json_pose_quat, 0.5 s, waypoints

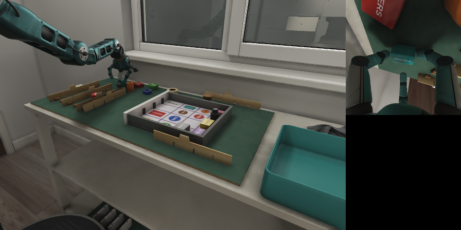R 712 213 42, 12 40 -91, -96 29 0, 70, tips 0 -43 153, 37 22 153, -38 22 152. Base. Camera -162 -692 407, 77 47 -43, 53 -85 1
{"arm": {"position": [0.712, 0.213, 0.042], "rotation": [0.174, -0.583, 0.783, 0.129], "gripper": 0.070, "thumb": [0.000, -0.043, 0.153], "index": [0.037, 0.022, 0.153], "middle": [-0.038, 0.022, 0.152]}, "base": [0.000, 0.000, 0.000]}

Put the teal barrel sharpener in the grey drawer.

{"arm": {"gripper": 0.060, "thumb": [0.000, -0.036, 0.153], "index": [0.029, 0.017, 0.153], "middle": [-0.038, 0.021, 0.152]}}
